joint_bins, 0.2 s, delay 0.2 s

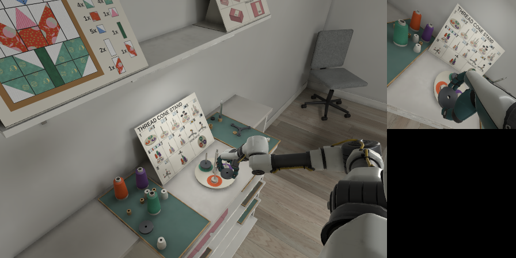R joints -27 69 104 36 -39 46, 386 -519 138, -1 0 -100, 97 -26 -1, 51, tips 15 13 124, 24 79 126, 6 79 125, -10 42 56, -22 42 51. Torso joints 458. Base. Camera 146 213 941, 39 -69 -61, -87 -49 1

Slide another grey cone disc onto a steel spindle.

156 109 114 121 101 126 95 128 128 128 128 128 128 128 128 128 128 128 128 128 128 128 128 128 128 128
